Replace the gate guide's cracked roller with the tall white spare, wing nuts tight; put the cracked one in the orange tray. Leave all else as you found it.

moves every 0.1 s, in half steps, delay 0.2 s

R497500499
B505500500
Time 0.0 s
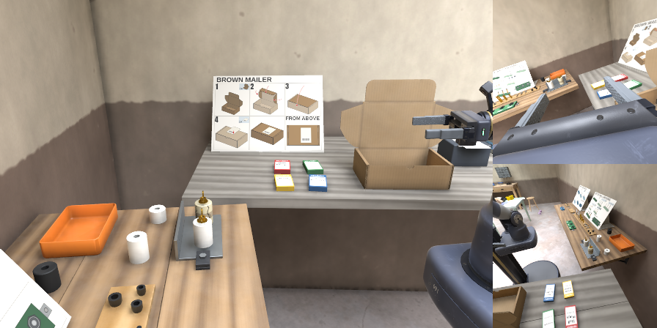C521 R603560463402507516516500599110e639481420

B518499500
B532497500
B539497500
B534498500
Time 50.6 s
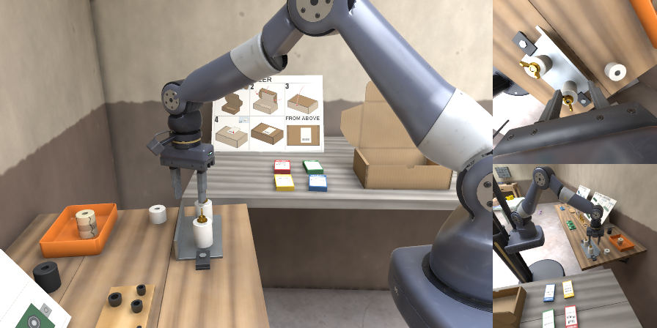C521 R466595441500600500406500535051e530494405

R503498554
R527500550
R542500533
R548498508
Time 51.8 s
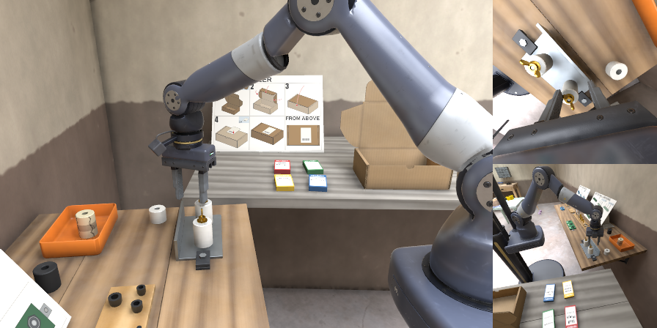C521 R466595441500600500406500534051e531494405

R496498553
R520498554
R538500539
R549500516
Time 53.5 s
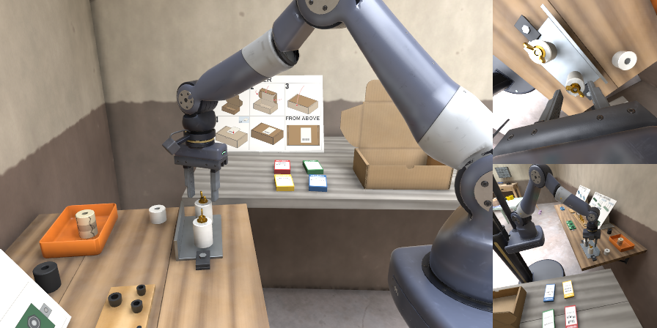C521 R475595444500600500406500534050e535490407

hold
hold
hold
hold
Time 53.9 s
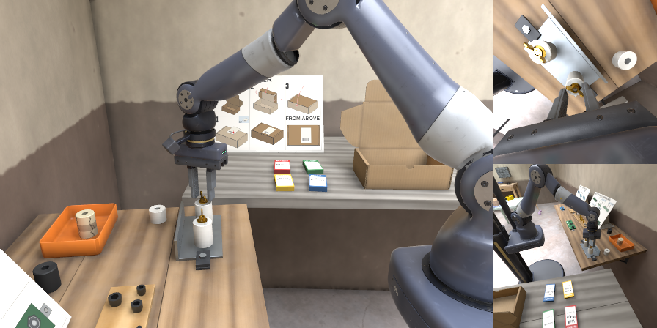C521 R475595444500600500406500534023e535490407

R502498499500504500500
R502498499500526500500
R502498499500552500497
R503498501500568500496
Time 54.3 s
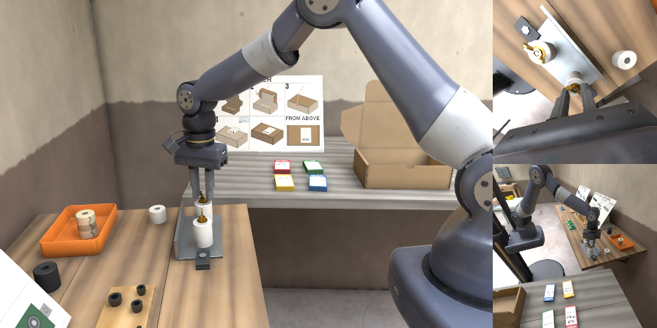C521 R475595444500600500412500547022e535490407

R503500501500574500500
R502500499500576500503
R502498499500576500500
R502498499500576500500
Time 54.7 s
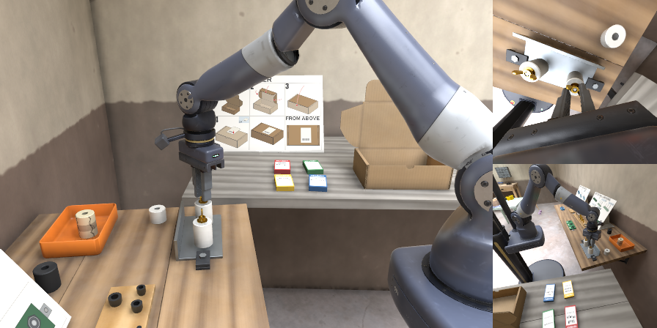C521 R475595444500600500444500583020e535490407

R502498499498576501500
R502498499498570501500
R502498499500564500500
R502498499499552498500
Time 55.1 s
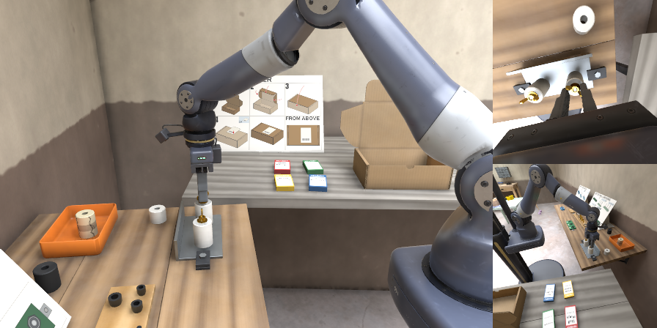C521 R475595444500600500495500600024e536490407

R502498499500536500500
R502498499500520500500
hold
hold
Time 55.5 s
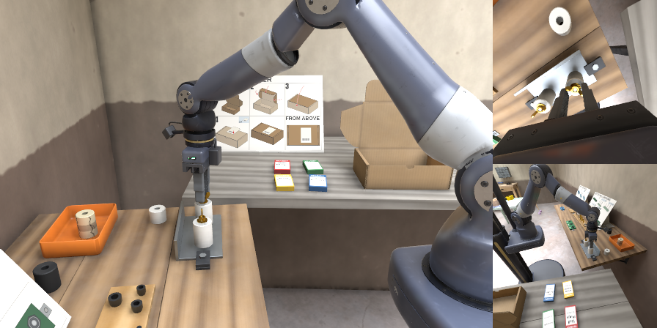C521 R475595444500600500519500598027e535490407

R504498500500508500517
hold
hold
hold
R499496498
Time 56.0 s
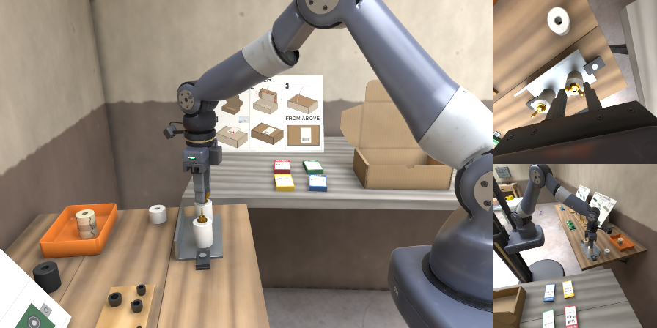C521 R475595444500600500522500598044e536490407

R499478498500502500500
R502456499501502502535
R510442498502500512500
R518442497503496525500
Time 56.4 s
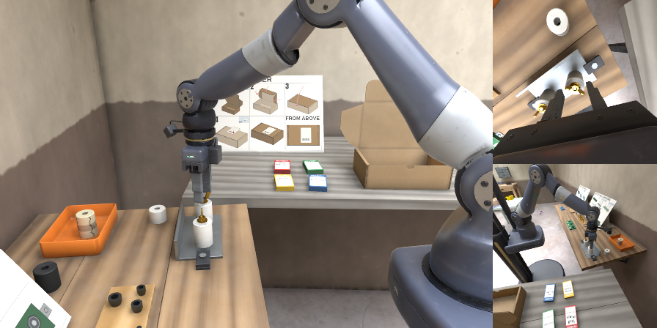C521 R475592444500600500523500597046e537488406

R523456498504496535500
R525474497506496538500
R526482497506496540500
R526482497506494540500
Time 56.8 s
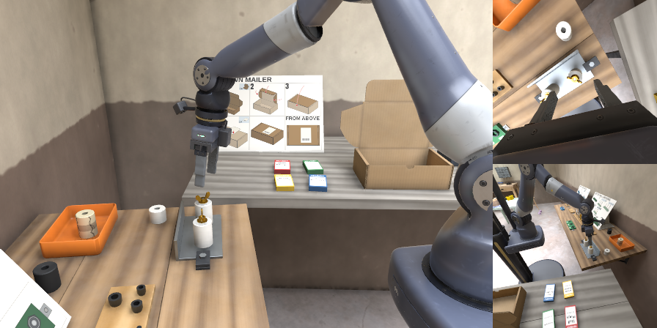C521 R478582444480598502521502598079e550477401

R525480497506496540500
R523482498508496538500
R523484498505496532500
R520484497505496530500
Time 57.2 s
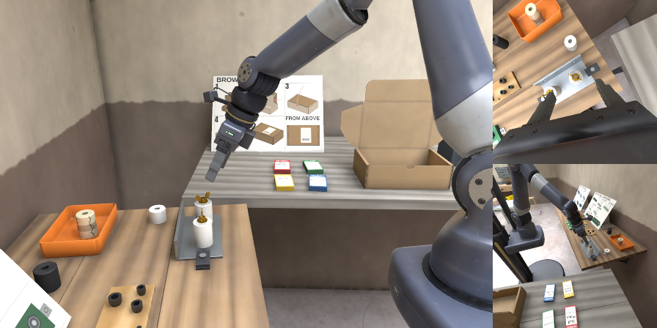C521 R484578443449586506516502599079e562471398

R518484497506498528500
R516486498507498525500
R516486498505498526500
R517486500505498526500
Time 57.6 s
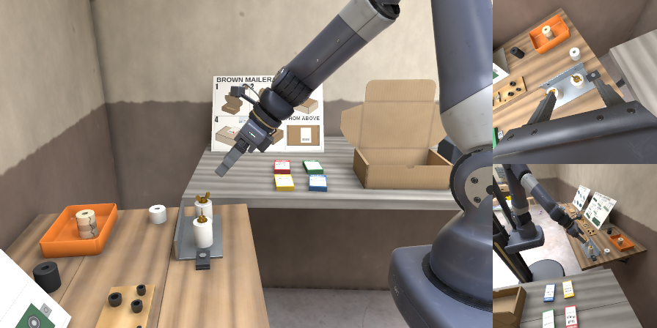C521 R489575442433573508514501599079e567468397

R513488500506498521500
R508490499505498513500
hold
R500498500501500502500
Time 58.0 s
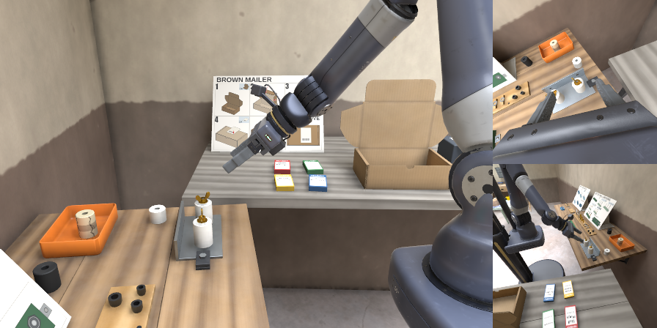C521 R491573442423563510513500599079e570468398

hold
hold
hold
hold
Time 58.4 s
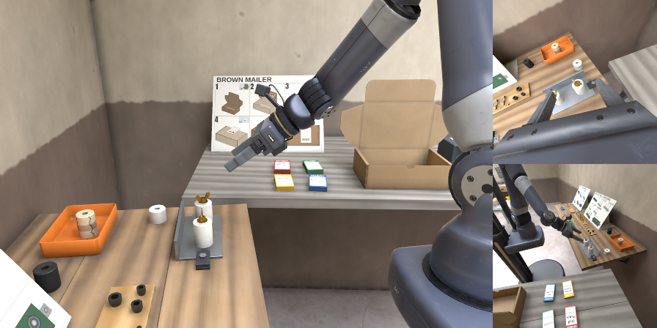C521 R492573442422562510512500599079e570468398

hold
R499500498
hold
R500500500
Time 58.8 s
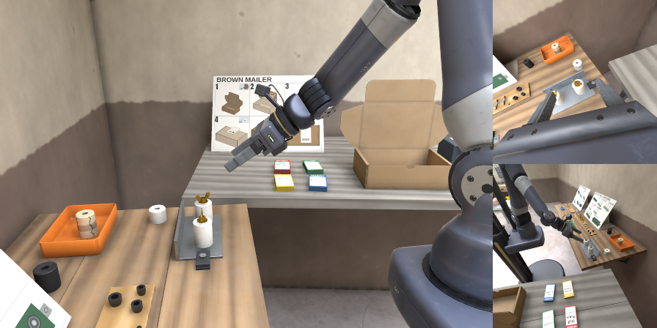C521 R491573442422562510512500599079e570468398

hold
hold
hold
hold
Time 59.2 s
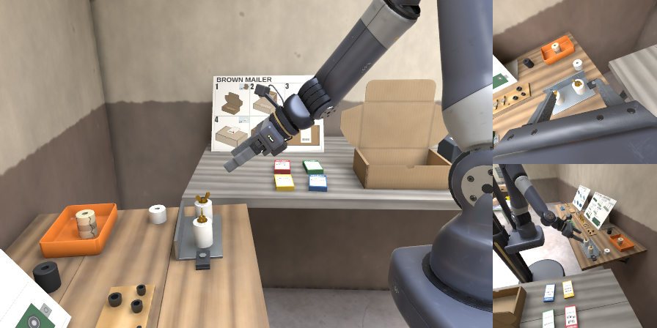C521 R491573442422562510512500599079e570468398

done
